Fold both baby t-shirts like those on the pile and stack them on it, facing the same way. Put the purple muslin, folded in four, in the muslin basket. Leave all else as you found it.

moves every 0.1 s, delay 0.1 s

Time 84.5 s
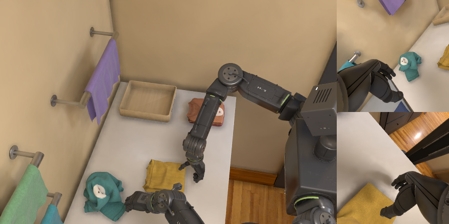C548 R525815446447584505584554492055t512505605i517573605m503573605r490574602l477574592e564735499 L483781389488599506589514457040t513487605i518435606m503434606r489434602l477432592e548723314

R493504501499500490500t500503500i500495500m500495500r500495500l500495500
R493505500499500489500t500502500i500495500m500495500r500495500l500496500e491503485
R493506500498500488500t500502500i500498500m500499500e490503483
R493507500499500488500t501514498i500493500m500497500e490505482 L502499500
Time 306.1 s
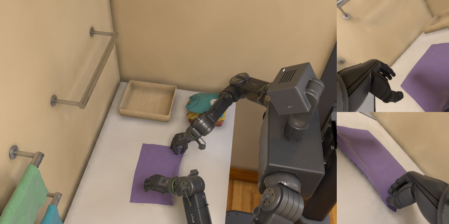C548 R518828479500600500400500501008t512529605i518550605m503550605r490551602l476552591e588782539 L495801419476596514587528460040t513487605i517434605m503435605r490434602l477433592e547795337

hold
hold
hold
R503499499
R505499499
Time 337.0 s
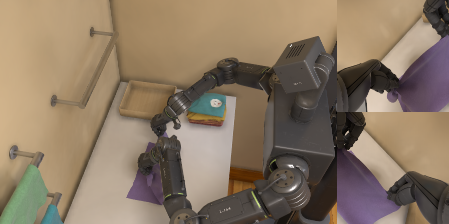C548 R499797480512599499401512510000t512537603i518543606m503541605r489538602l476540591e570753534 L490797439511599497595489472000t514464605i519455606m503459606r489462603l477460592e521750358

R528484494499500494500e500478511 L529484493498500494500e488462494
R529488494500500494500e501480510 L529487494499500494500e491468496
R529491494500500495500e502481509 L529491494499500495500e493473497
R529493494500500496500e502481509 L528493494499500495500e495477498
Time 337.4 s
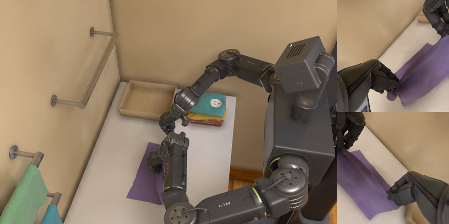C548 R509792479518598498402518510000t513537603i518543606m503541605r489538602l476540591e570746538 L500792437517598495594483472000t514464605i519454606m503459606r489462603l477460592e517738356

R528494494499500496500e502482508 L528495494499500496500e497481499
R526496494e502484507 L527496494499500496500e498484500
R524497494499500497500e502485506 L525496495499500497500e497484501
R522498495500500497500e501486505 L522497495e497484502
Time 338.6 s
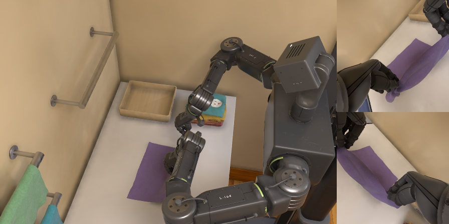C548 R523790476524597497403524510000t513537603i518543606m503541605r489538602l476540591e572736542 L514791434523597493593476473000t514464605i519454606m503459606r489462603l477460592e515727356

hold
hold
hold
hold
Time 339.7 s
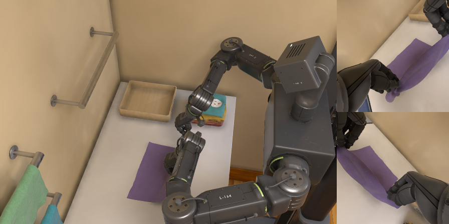C548 R524792476524597497403524510000t513537603i518543606m503541605r489538602l476540591e572736542 L514792434522597493593476473000t514464605i519454606m503459606r489462603l477460592e515727356

R505511499500502501500e498499499 L501511498e499496502
R504512499500502501500e498500499 L500511497e500497502
R503513499501502501500e496500498 L500512497e500497502
R500513499501502501500e495500497 L498513497501501501500e499498502
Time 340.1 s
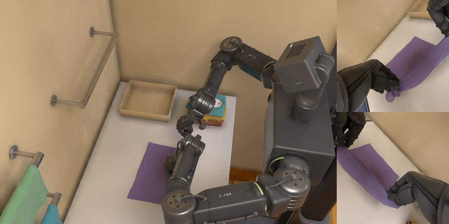C548 R525796476523597497403523513000t513537603i518543606m503541605r489538602l476540591e572736542 L514796433523597493593476473000t514464605i519454606m503459606r489462603l477460592e515726357

R497513500501502501500e495500497 L495513498501501502500e499499502
R489513502500501502500e492497496 L488513499501500503500e501501502
R482513503500501503500e489495495 L481513501501500503500e501503503
R474513505501500504500e488497493 L475514503501500503500
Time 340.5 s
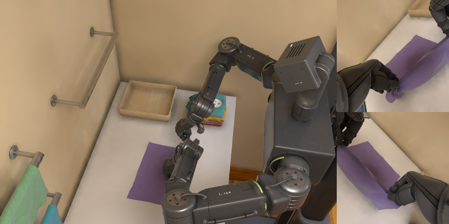C548 R521801476521598497403521514000t513537603i518543606m503541605r489538602l476540591e569735540 L510801433520598494594479472000t514464605i519454606m503459606r489462603l477460592e515726358

R471514506501500504500e488500492 L471514504501500503500
R471515506501500504500e490505492 L471515503501500504500
R473516505501500504500 L472517503501500504500e501516504
R474518505501500504500 L474519503501500504500e502519503
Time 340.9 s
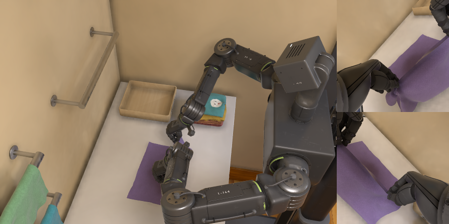C548 R511807478517599498402517514000t513537603i518543606m503541605r489538602l476540591e565736537 L500806435517598495594483472000t514464605i519454606m503459606r489462603l477460592e515729360

R475519505501500504500e494514491 L475520503501500504500e501518504
R476519505501500504500 L476520502502500505500e502516506
R478519505500500504500 L477519502e501514509
R480519505500500504500 L480518502501500504500e501512509
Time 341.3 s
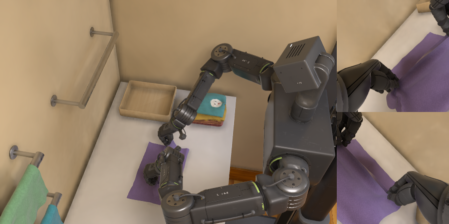C548 R502813480513599498402513515000t513537603i518543606m503541605r489538602l476540591e563740534 L491814436512599497595487471000t514464605i519454607m503459606r489462603l477460592e515735362

R483518504501500504500 L482518502501500504500
R485517504501500504500 L484517502501500504500
R486516503501500504500 L486517501
R488515503 L488515501501499503500
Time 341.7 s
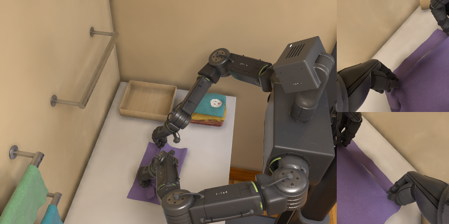C548 R496820481509600499401509515000t513537603i518543606m503541605r489538602l476540591e561744531 L484820437509600497595491471000t514464605i519454607m503459606r489462603l477460592e516739365

R490514503501500503500 L490514500
R492512502 L491512500501500503500
R493510501500500502500 L492511500
R496506501
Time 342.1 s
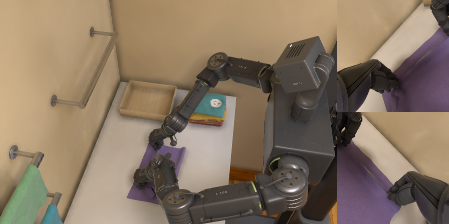C548 R492825482506600499401506514000t513537603i518543606m503541605r489538602l476540591e560747529 L481825438506600498595494471000t514464605i519454607m503459606r489462603l477460592e516742367

hold
hold
hold
R499498501501501501500 L498498499
R496496502 L496496500500499501500
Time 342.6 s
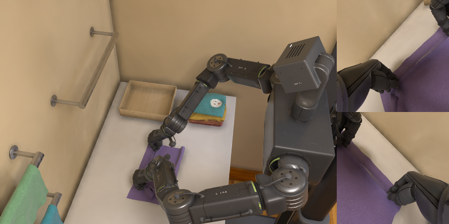C548 R491825482506600499401506515000t513537603i518543606m503541605r489538602l476540591e560747528 L480826438506600499595494471000t514464605i519454607m503459606r489462603l477460592e517743367

R494494503501502501500 L493494501
R493493503501502502500 L492493502500499502500
R493494503501502502500 L492494502
R493495502501502502500 L492495502500500502500
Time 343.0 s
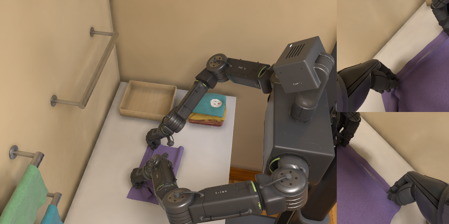C548 R489824483504600500402504517000t513537603i518543606m503541605r489538602l476540591e559747528 L477824439504600499596496472000t514464605i519454607m503459606r489462603l477460592e516742369

R492496502501502502500 L491497501501500502500
R492498502501501502500 L490498501501500502500
R492499502501501503500 L491499501501500502500e500499505
R493500502 L493500501501500503500
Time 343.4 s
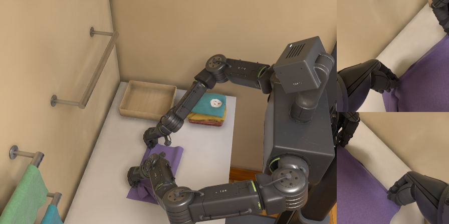C548 R485823483502600501402501519000t513537603i518543606m503541605r489538602l476540591e558747527 L474823440502600499596498472000t514464605i519454607m503459606r489462603l477460592e516742370

R496501501500500502500 L495501500
R499502500 L498502499
R501504500500500501500 L501503498
R503505500 L503504498
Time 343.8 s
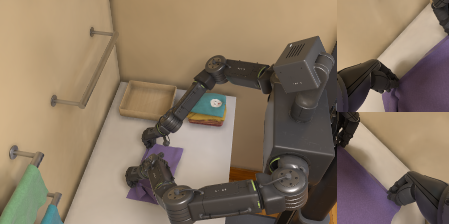C548 R484824484500600500402500518000t513537603i518543606m503541605r489538602l476540591e558748526 L472824440500600500596500471000t514464605i519454607m503459606r489462603l477460592e516743371

R504505500 L504505498
R504505499 L504506498
hold
hold
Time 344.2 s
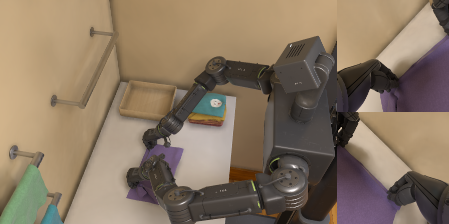C548 R485826483500600500402499519000t513537603i518543606m503541605r489538602l476540591e558749526 L473826440500600500596500471000t514464605i519454607m503459606r489462603l477460592e517744370

R502500500
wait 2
Rt504526485i498483492m501492495r500502500l500501501 Lt500485494i498510496m501503498r500498500l500498501
Rt502510494i499496497m500502498r500507500l499508502 Lt499498498i498500499m500494500r499491501l498492501
R501500500t500490500i500511500m500512500r499514501l499516501 L500499499t499512499i499491499m500484501r500482501l499483501
Rt501483501i500514500m501515500r500519500l500516500 Lt498517499i499487500m500487500r500483500l500482500
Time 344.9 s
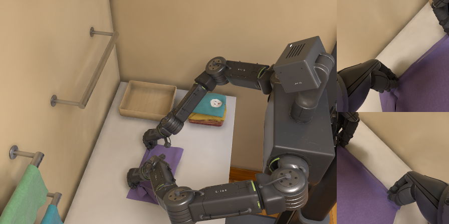C548 R485826484500600501402499519000t512537603i518545606m503544605r489542602l475545593e558749526 L473826440500600500596500471000t514464605i518452606m503456605r489457603l476455593e517744371

R500499499t501481502i499515499m501515500 L500498500t499517500i499488499m500488500r501491499l501489499
Rt500489501i500508499m500508500l501505499 L499498500t499509500i500494499r501494499l501495499
R499498499t500496501i500502500m500503500l501504499 L498498500t500503500l501497499
R498497499 L497497500l501498500
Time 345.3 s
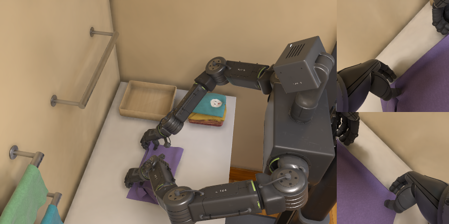C548 R485826484500600501402499519027t513519604i518559605m503559605r489559602l476558592e558749526 L473826440500600500596500472027t512480604i518441605m503441606r490443602l476440592e517744371

R496496500t500501500 L497495500
R496494500500499500500 L497494500
R497492500500498500500e496493500 L498492499
R499490500500497500500 L499491499500501500500
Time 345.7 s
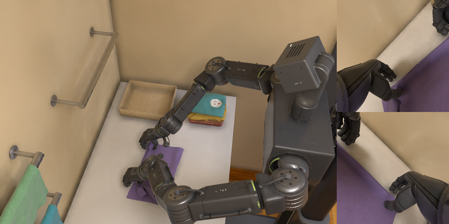C548 R483825484500600500402500518026t513520604i518559606m503559605r489559602l477561592e558748526 L471825440500600500596500472027t513481604i518441605m503441606r490441602l477439592e517743371

R500487500500496500500 L500487498500502500500
R501484499500495500500 L500484497500503500500
R501479498500494500500 L500479496500503500500e496485494
R502476498500494500500 L500476496500503500500
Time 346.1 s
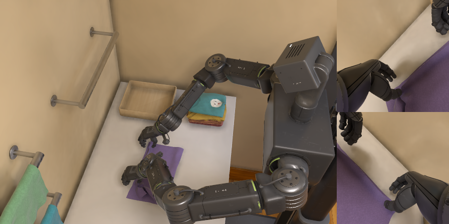C548 R483820484500600500401500513026t513520604i518559606m503559605r489559602l477561592e558745528 L471820440500600500595500469027t513481604i518441605m503441606r490441602l477439592e516740368

R503473498500494500500 L500472496500503500500
R504472498500494500500 L500472496500503500500
R503479499 L500480497
hold
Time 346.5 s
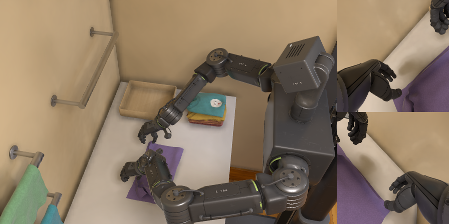C548 R484811483499600500400499506026t513520604i518559606m503559605r489559602l477561592e559740531 L470811438500600500594500466027t513481604i518441605m503441606r490441602l477439592e515734365

hold
hold
hold
R502498499500497500500t500497500i500503500m500502500r500502500l500503500 L506499498t500497500i500501500m500504499r500503500l500502500
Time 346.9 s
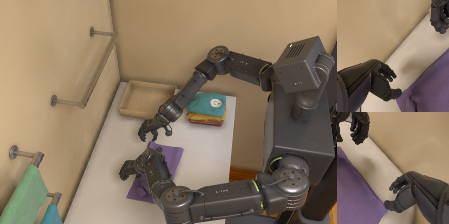C548 R484810483500600500400500505026t513520604i518559606m503559605r489559602l477561592e559739531 L470810438500600500594500465027t513481604i518441605m503441606r490441602l477439592e515733365

R503496498500494500500 L511499496499501499500t500495500i500504500m500506499r500505500l500505500
R503494497500491500500m500502500r500502500 L515499494t500495500r500505500
R503493495500489500500e499491502 L517499493499501499500t500496500i500504500m500504500r500504500l500505500
R504493495500488500500 L519499493500501498500t500497500i500504500e500495493
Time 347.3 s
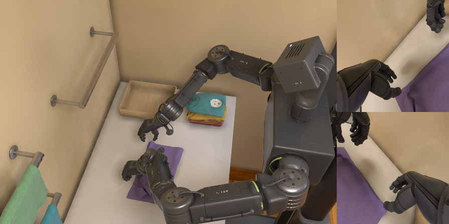C548 R484809483500600500400500497031t513517604i518562606m503561605r489562602l477564592e560738532 L474810437501600499594499465018t513476604i518444605m503446605r490446602l477443592e515733362

R504493494500487500500 L520499493500502498500t500496499i500501500m500501500e500495493
R504494494499486499500 L520499493499502498500t501487496i499506498m500503499e501497491
R503493494499485499500 L520500492499502498500t500499500i499500500m501500500e501498492
R504495494500485500500 L520500493499502498500t501494498i500503499m500502499e501498493
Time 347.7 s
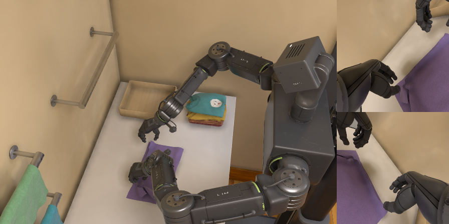C548 R485807481500600500402500481032t513517604i518562606m503561605r489562602l477564592e560734533 L480810435502600499593497463006t513468602i517449604m503449604r490447602l477446592e515732359

R504495494500486500500 L519500493t499506502i500498501m500499501e502500491
R504496493500486500500 L519502494m500499501e502503493
R504497493500486500500 L518506494500500499500
R503497493500487500500 L516510495
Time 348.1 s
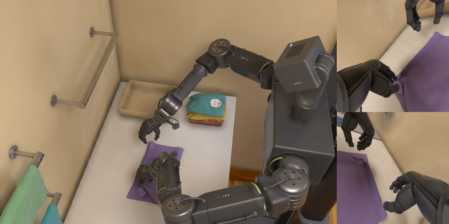C548 R486805479500600500407500464032t513517604i518562606m503561605r489562602l477564592e559732534 L487810433504600498592496461011t512472604i517448605m503448605r490447602l477446592e516732356

R503498493500488500500 L514512496
R503498494500489500500 L512512497
R503498495500491500500 L510512497
L507507498
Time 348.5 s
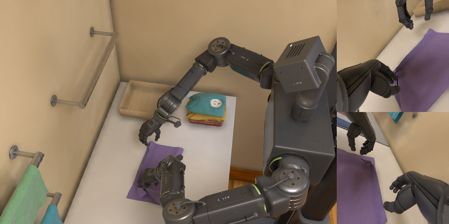C548 R487805477500600500413500451032t513517604i518562606m503561605r489562602l477564592e559730533 L491814432505600498592495462012t512473604i517448605m504448605r490447602l477446592e517735355

hold
hold
L501500499
hold
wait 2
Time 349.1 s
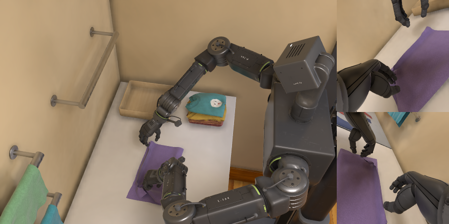C548 R487805476500600500414500448032t513517604i518562606m503561605r489562602l477564592e558730533 L493816431505600498592495462012t512473604i517448605m504448605r490447602l477446592e517736355

R502500498
R502500498500499500500
hold
hold
hold
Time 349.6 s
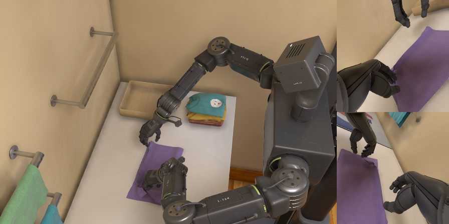C548 R488805476500600500415500447032t513517604i518562606m503561605r489562602l477564592e558730533 L493816431505600498592495462012t512473604i517448605m504448605r490447602l477446592e517736355

hold
Le504513496
L501499500e511530489
Le517542486
L501500499500500500500e521546487
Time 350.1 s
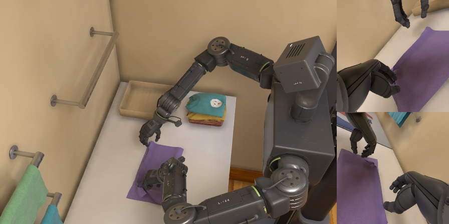C548 R488805476500600500415500447032t513517604i518562606m503561605r489562602l477564592e558730533 L493816432505600498592495462012t512473604i517448605m504448605r490447602l477446592e520744352

Le523546490
Le525545494
Le527545498
R501499498t500502500i500498500r500497500l500497500 L501499496500501501500t500506500i500495500m500495500r500495500l500495500e524536497
